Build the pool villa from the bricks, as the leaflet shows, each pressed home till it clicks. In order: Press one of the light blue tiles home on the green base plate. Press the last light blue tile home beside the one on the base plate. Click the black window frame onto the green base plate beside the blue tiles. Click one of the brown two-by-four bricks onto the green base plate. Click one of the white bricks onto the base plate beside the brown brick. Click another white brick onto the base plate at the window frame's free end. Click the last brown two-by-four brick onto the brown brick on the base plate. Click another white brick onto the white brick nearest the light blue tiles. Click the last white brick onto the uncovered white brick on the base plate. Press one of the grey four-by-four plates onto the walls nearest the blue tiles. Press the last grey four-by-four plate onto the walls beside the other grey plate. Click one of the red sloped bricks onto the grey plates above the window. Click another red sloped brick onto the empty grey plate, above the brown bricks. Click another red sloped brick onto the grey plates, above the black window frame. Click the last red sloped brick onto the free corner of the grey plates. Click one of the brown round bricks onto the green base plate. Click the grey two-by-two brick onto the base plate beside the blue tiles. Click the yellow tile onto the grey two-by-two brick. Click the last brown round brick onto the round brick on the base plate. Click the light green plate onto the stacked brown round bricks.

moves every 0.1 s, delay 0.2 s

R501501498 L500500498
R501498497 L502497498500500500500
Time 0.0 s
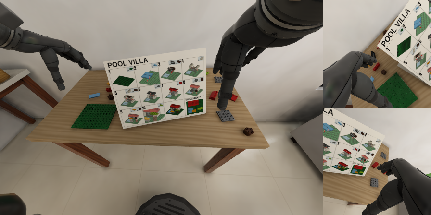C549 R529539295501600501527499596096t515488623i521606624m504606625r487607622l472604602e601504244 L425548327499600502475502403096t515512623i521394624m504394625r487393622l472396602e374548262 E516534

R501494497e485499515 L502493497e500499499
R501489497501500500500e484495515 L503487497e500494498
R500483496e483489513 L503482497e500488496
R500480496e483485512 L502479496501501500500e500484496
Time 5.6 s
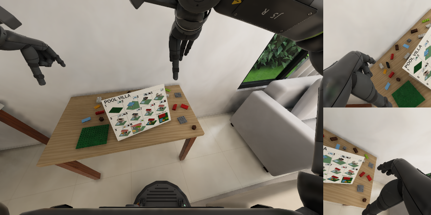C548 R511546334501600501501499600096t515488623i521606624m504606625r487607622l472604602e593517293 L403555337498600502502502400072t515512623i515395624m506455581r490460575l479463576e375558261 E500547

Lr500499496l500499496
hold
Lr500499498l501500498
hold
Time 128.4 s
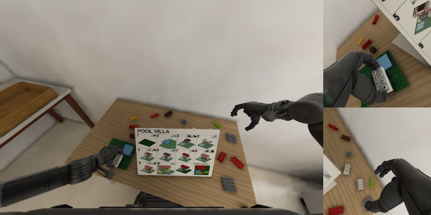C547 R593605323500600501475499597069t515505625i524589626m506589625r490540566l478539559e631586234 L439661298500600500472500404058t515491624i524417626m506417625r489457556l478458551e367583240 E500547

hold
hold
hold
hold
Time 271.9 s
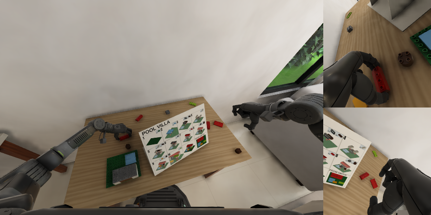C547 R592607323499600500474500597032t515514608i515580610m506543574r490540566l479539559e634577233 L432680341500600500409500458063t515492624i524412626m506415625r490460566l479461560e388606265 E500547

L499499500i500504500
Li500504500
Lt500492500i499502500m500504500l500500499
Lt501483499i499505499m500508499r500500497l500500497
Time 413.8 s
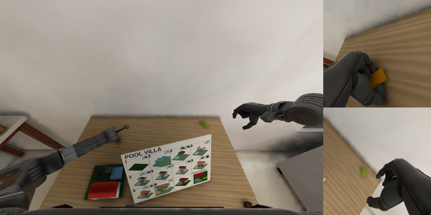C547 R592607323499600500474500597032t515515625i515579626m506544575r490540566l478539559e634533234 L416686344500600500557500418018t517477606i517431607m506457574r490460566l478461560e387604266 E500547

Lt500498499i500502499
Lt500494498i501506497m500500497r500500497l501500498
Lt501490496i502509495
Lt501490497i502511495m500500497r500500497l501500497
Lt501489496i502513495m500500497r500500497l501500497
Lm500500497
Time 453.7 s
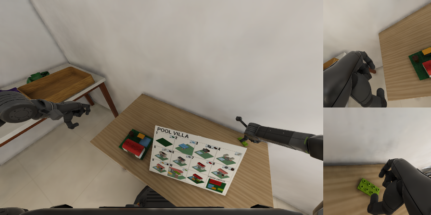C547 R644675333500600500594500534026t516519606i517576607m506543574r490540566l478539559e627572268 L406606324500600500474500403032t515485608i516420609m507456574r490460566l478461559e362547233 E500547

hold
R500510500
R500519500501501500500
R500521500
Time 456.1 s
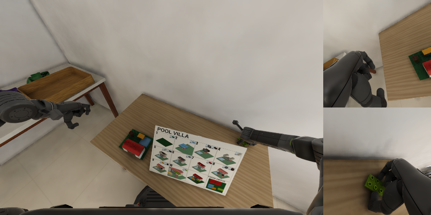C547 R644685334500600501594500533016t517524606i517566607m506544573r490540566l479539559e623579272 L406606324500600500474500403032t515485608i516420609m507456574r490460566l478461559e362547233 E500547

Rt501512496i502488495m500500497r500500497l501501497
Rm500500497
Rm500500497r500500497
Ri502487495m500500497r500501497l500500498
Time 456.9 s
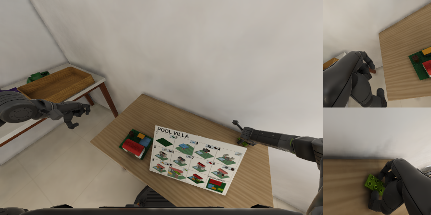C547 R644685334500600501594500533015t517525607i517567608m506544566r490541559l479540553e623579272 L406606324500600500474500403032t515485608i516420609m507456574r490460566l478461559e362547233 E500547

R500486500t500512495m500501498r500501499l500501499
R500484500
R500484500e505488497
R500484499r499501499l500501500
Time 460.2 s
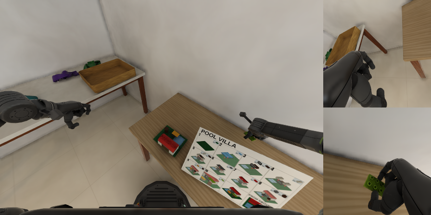C547 R643665334500600501594500533016t517525607i517567608m506545563r489543556l478542551e629567264 L406606324499600500474500403032t515485608i516420609m507456574r490460566l478461559e361548233 E500547

hold
hold
R501490500
R500478500
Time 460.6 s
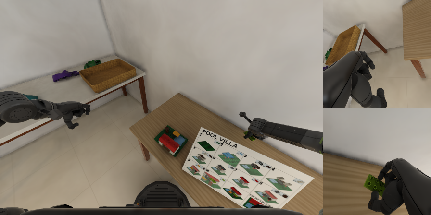C547 R644665334500600501594500533016t517525607i517567608m506545563r489543556l478542551e631567264 L406606324500600500474500403032t515485608i516420609m507456574r490460566l478461559e362547233 E500547

R499465500
R498457500
R494454501500499500500
R487455502500498500500
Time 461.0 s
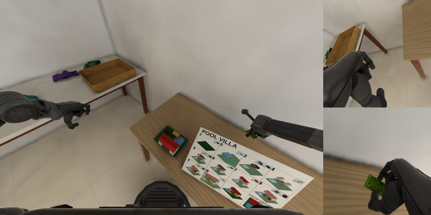C547 R643657334500600501594500533016t517525607i517567608m506545563r489543556l478542551e632564260 L406606324500600500474500403032t515485608i516420609m507456574r490460566l478461559e362547233 E500547

R475461504500497500500
R464469506499496500500
R453481508499495500500e496495515
R447491509499494500500
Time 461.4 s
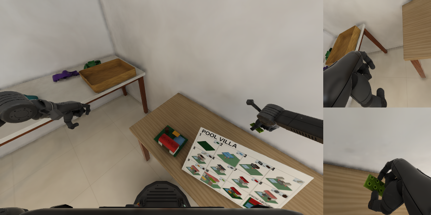C547 R638639335500600501594499535016t517525607i517567608m506545563r489543556l478542551e634560255 L406606325500600500474500403032t515485608i516420609m507456574r490460566l478461559e362548233 E500547

R445497509500494500500
R445500509500494501500
R445500508500494501500
R446500508500494500500e484503532
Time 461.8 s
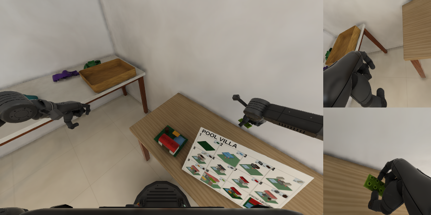C547 R617633338501600501590499543016t517525607i517567608m506545563r489543556l478542551e632559262 L406606324500600500474500403032t515485608i516420609m507456574r490460566l478461559e362547233 E500547

R446500508500494500500e481502534
R445499509500494500500e478503535
R445499508499494501500e476504534
R445500508499494501500e473505534
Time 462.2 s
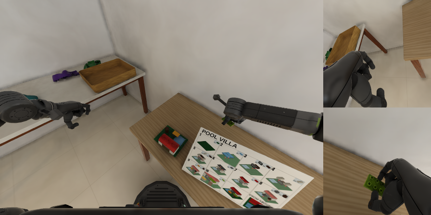C547 R594634341500600501586499551016t517525607i517567608m506545563r489543556l478542551e626560275 L406606324500600500474500403032t515485608i516420609m507456574r490460566l478461559e362547233 E500547

R446500508500494500500e469507534
R446500508500494500500e468506532
R446499508500494501500e466505530
R446499508500494501500t499512495e462505529
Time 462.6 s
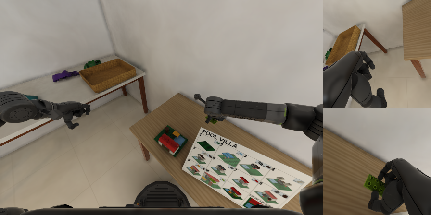C547 R571634345500600500582500558016t517525607i517567608m506545563r489543556l478542551e614563289 L406606324500600500474500403032t515485608i516420609m507456574r490460566l478461559e362547233 E500547

R446499508500494500500e461504527
R446500508500494500500e458505525
R447500507500494500500e456507522
R447501507500494500500e456506519
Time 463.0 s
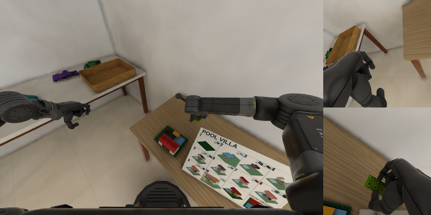C547 R548634348500600500576500565016t516525607i517567608m506545563r489543556l478542551e599565302 L407606324500600500474500403032t515485608i516420609m507456574r490460566l478461559e362547233 E500547

R449506507501494501500e455507516
R453512507501494501500
R461522505500495501500
R470530504500497500500
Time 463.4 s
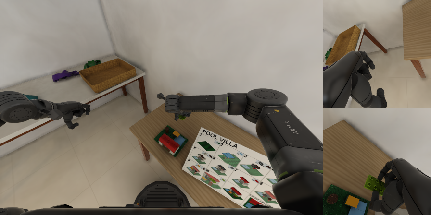C547 R526635352500600500571500571016t516525607i517567608m506545563r489543556l478542551e581567310 L407606324500600500474500403032t515485608i516420609m507456574r490460566l478461559e363548233 E500547

R481536502500498500500
R489539501e481521497
R496540500501499501500e486520496
R498539500e488520495
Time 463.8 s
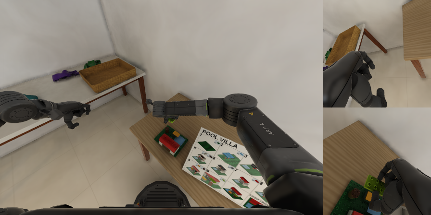C547 R512647354500600499567500574016t516525607i517567608m506545563r489543556l478542551e567575311 L407606324500600500474500403032t515485608i516420609m507456574r490460566l478461559e363548233 E500547

R500535499
R501529499500500500500
R501522499
R501515499
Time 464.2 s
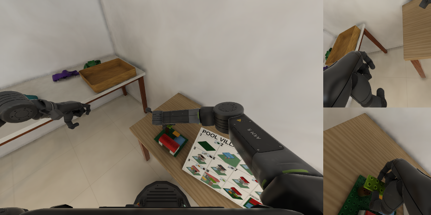C547 R511663354500600500566500575016t516525607i517567608m506545563r489543556l478542551e562584309 L407606324500600500474500403032t515485608i516420609m507456574r490460566l478461559e363548233 E500547

R501507499
hold
hold
hold
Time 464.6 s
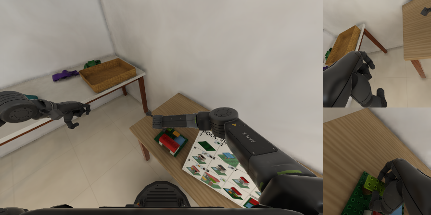C547 R511671354500600500566500575016t516525607i517567608m506545563r489543556l478542551e560588308 L407606324500600500474500403032t515485608i516420609m507456574r490460566l478461559e363548233 E500547

R501499500
R501501500501501501500
R501504501504504504500
R501506501504504504500
R501505500
R500502500501501501500
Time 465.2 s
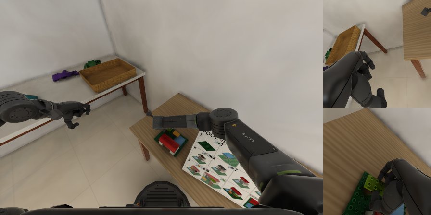C547 R511671354498600502568500573016t516525607i517567608m506545563r489543556l478542551e561589307 L407606324500600500474500403032t515485608i516420609m507456574r490460566l478461559e363548233 E500547

hold
R501500500
hold
Rt502512495
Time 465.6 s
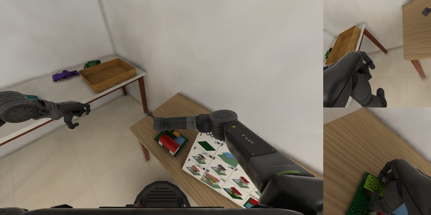C547 R510673355496600504569500572016t515525607i517567608m506545563r489543556l478542551e560590307 L407606324500600500474500403032t515485608i516420609m507456574r490460566l478461559e363548233 E500547

Rt501506498i501493498
R501499500t499500500i500499500
Rt500499500i500501500
R501498500t500498500i500502500
R501496500t500497500i500503500
R501494500t499497500i499503500
R501491499499500499500t500496499i499505499m500499504r500500503l501498502
R502487498497500496500t501498499m500498507r500499504l501497503e497490504
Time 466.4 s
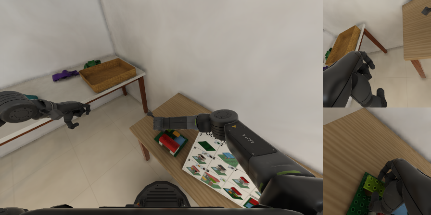C547 R511672355496600504569500572020t515522607i517569609m506545563r489543556l478542551e561590307 L407606324500600500474500403032t515485608i516420609m507456574r490460566l478461559e363548233 E500547

R502488497496500496500m500499509r501497505l500498505e496490504
Rr500498505
Rm500501504r500500504l500500502
Rr500501503l501500502
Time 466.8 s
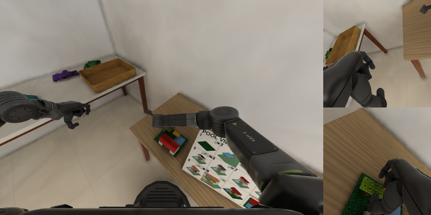C547 R511668354500600501570500572024t516520606i516574608m506543571r490541561l478539555e560587308 L407606324500600500474500403032t515485608i516420609m507456574r490460566l478461559e363548233 E500547

Rm500500502r500500502
Rr500500502l501500502
Rt500502500i500497500r500499502l500500502
Rt501504500i501495500
hold
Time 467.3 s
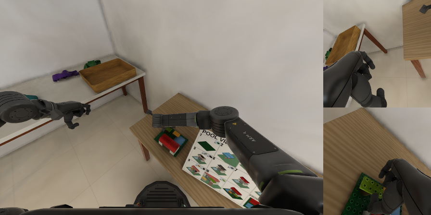C547 R511668354500600500570500572024t516520606i516574608m506543574r490541565l479539558e560587308 L407606324500600500474500403032t515485608i516420609m507456574r490460566l478461559e363548233 E500547

R501500500t501504500i501495500
Rt500503500i500495500
R501500499i500495500
R501500499t500502500i500495500
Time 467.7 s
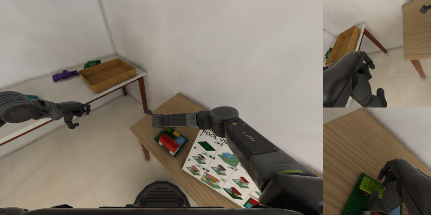C547 R511669354500600500570500572016t517524606i517568608m506543574r490540566l478539559e560587308 L407606324500600500474500403032t515485608i516420609m507456574r490460566l478461559e363548233 E500547

Rt500503500i500495500
R501500500t501503500i501495500
Rt501504500i501495500
R501500499t500504500i500495500
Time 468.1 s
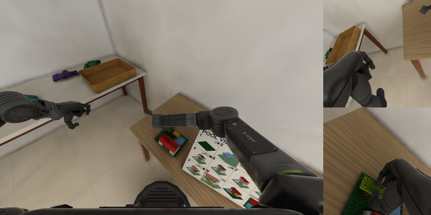C547 R511669354500600500570500572010t517528606i518562608m506543574r490540566l478539559e560587308 L407606324500600500474500403032t515485608i516420609m507456574r490460566l478461559e363548233 E500547

R501500499t500504500i500495500
R501501499t500504500i501495500
R501502500t500504500i501495500
R501504500t500504500i501496500
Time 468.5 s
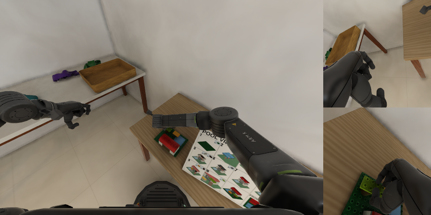C547 R511669354500600500570500572003t518532606i519556608m506543574r490540566l478539559e560587308 L407606324500600500474500403032t515485608i516420609m507456574r490460566l478461559e363548233 E500547

R500506499t500504500
R500508499t500504500
R500510498499500500500t500503500
R501512497t500504500
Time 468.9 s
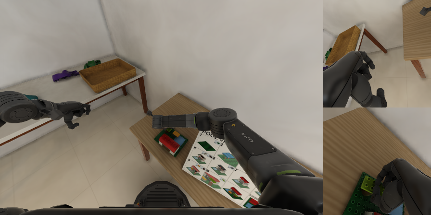C547 R511671354500600501570500572000t518537606i520551608m506543574r490540566l478539559e559588308 L407606324500600500474500403032t515485608i516420609m507456574r490460566l478461559e363548233 E500547

R501514497498500501500
R500515497t500503501
R500516497t500503501
R500517497
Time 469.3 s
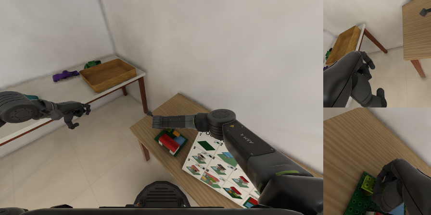C547 R511672355499600501570500572000t517539605i520551606m506543574r490540566l478539559e559590308 L407606325500600500474500403032t515485608i516420609m507456574r490460566l478461559e363548234 E500547

R500517497497499501500
R500516497496499502500
R501510498497500500500
R501503498499500498500i499503503
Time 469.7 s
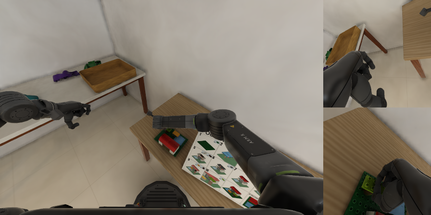C547 R511672356498600501569501572000t517540605i520551605m506543574r490540566l478539559e559590309 L407606325500600500474500403032t515485608i516420609m507456574r490460566l478461559e363548235 E500547

R501493498t501506497i500496499m500500499r500501499l501500499e498493504
R502482498500500498500t502515490i502488492m500500497r500500497l501501498
R502473500500500499500t504521484i505480485l501501497
R501471499m500500497r500500497
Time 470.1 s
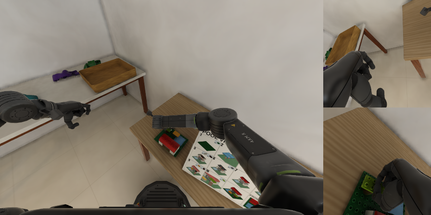C548 R511670354499600500569500572000t517542606i519552607m506543574r490540566l479539559e560588307 L407606324500600500474500403032t515485608i516420609m507456574r490460566l478461559e363548233 E500547

R501472499m500500497r500500497l500500498
R501474499m500500497r500500497l500500498
R501483500m500500497r500500497l500500498
R501493500m500500497r500500497l500501498
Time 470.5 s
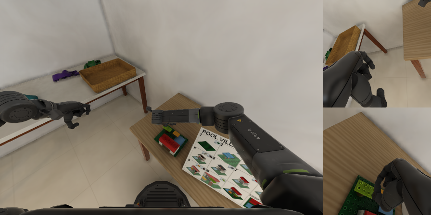C547 R511659354500600500569500572000t517542606i519551607m507544570r490540562l479540556e562583310 L407606324500600500474500403032t515485608i516420609m507456574r490460566l478461559e363548233 E500547

Rt503519486i504482487m500500497l500501498
Rt502515490i503486491m500500497r500501497l500501498
R501501499t502510493i502491494m500500497l500501498
R502511498t501505496i501495497m500500497r500501497l500501498
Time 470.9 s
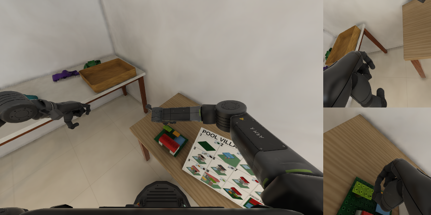C547 R511656354500600500569500572000t517542606i519551607m507544566r490540559l478541553e564581310 L407606324500600500474500403032t515485608i516420609m507456574r490460566l478461559e363548233 E500547

R503522497t500500498i500500499m500500497l500501498e495509497
R503527497501500500500t500500499i500501500m500501498r499501499e493512496
R503525498t500500499m500501501r499501501l501499501e494513496
R503522498m500500504r500501503l501499503e495512496
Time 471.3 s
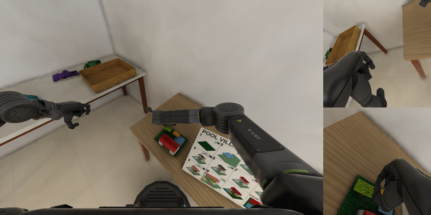C547 R512662353500600500569500572000t517540605i519552607m507544562r490541556l478542550e563583310 L407606324500600500474500403032t515485608i516420609m507456574r490460566l478461559e363548233 E500547

R502515499r500500503l501499503
R501511499t501505498i501496498m500500504r500500503l500499503
R500510499t502513492i503488492
R500509499499500501500t503515490i503486490m500501499r500501498l500500499
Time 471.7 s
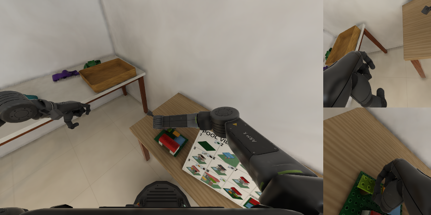C547 R512671353500600501569499572000t517540605i519553607m507544566r490542559l479541553e561587308 L407606324500600500474500403032t515485608i516420609m507456574r490460566l478461559e363548233 E500547

R500510498t503515490m500500497
R500512497t504520486i504482487
R500514497m500500497r500501498l500501498
R500516497i504482488
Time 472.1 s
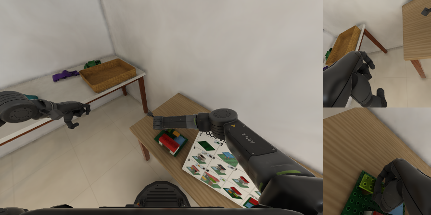C547 R512672354500600501570499572000t517541604i520551605m507544565r490542558l478541553e560589308 L407606325500600500474500403032t515485608i516420609m507456574r490460566l478461559e363548234 E500547

R500516497497499501500t504521487
R500516497496499502500
R500515497496500502500i504481488
R500510497497500500500
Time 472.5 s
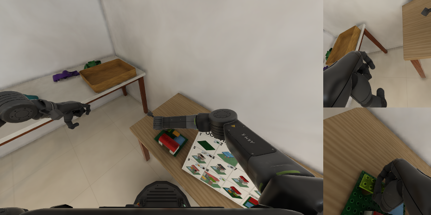C547 R512672355499600501569500572000t517541604i520551605m507545563r490543556l478542551e560589309 L407606325500600500474500403032t515485608i516420609m507456574r490460566l478461559e363548235 E500547

R501503497499500498500
R500493498
R499482499i504481486e504488504
R500473501500500500500t504521484e503483507
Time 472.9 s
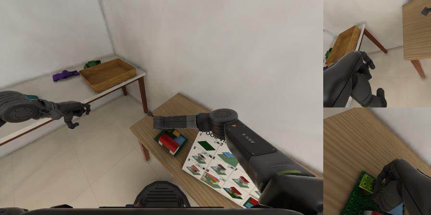C547 R512672353500600501570500572000t517542606i519551607m507545563r490543556l478542551e560589307 L407606325500600500474500403032t515485608i516420609m507456574r490460566l478461559e363548234 E500547

R500471501i504481485
R499472500
R499473501
R500483501
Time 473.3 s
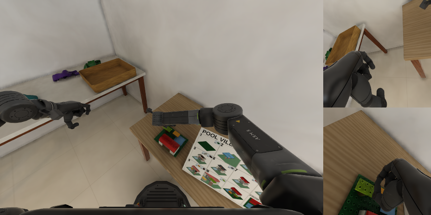C547 R512662354500600500570500572000t517542606i520551607m507545563r490543556l478542551e562584309 L407606324500600500474500403032t515485608i516420609m507456574r490460566l478461559e363548233 E500547

hold
Rt504517487i504484488m500501498r499501498l500501498
Rt503513491i503488492m500501497
R501498499t502510493i502491494m500500498
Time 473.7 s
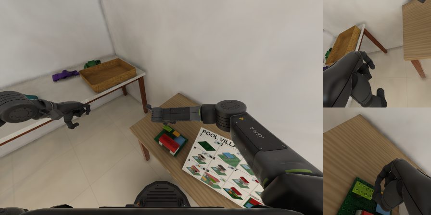C547 R511656354500600500570500572000t517542606i520551607m507545563r490543556l478542551e564580310 L407606324500600500474500403032t515485608i516420609m507456574r490460566l478461559e363548233 E500547

R501489499t501501502i500500504m500499502r500499501l500499501
R501478499501500500500t498478516i497524517m500497507r500499503l501498505
R501467499t498461518i495542518m499499512r501497507l501497507e505481505
R500459499t498460513i497538511l501498509e504476506
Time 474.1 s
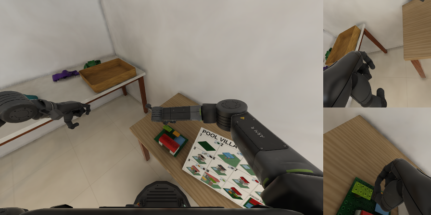C547 R511653354500600500570500572000t517540608i519552610m507545562r490543555l477542550e564580310 L407606324500600500474500403032t515485608i516420609m507456574r490460566l478461559e363548233 E500547

R501454499i499523502m500500506r500499504l501499506
R502454498499499500500m500500503r500500502
R504454497499498500500i500503500r500500502
R508454496500497500500r500500502e513475501
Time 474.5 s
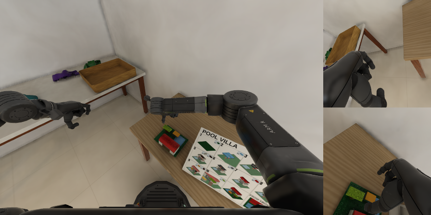C547 R511636354500600501569499572054t515500624i515594626m506543573r490541562l478539559e567571312 L407606324500600500474500403032t515485608i516420609m507456574r490460566l478461559e363548233 E500547

R514456493500494500500r500500502e520472499
R520457490500491500500t500501500i500499500r500500502
R528463486500487499500
R535469483500485500500r500499502 L501498499
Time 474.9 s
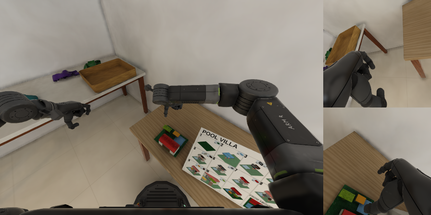C547 R515618352500600501564499577056t515498624i515595626m506543574r490541564l479539559e573560313 L407606324500600500474500403032t515485608i516420609m507456574r490460566l478461559e363547233 E500547

R539478481499483500500
R540485481499482500500
R541491481500481500500e552493467
R540496481500482500500e552495462
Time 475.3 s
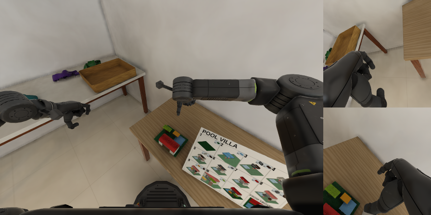C547 R529606345500600501545499589055t515499624i515594626m506543574r490540566l479539559e592553306 L407606324500600500474500403032t515485608i516420609m507456574r490460566l478461559e363548233 E500547

R541498480500482500500e550499456
R540500480500481500500e546502451
R540500481500481500500e542503446
R540499481500482500500e539503441
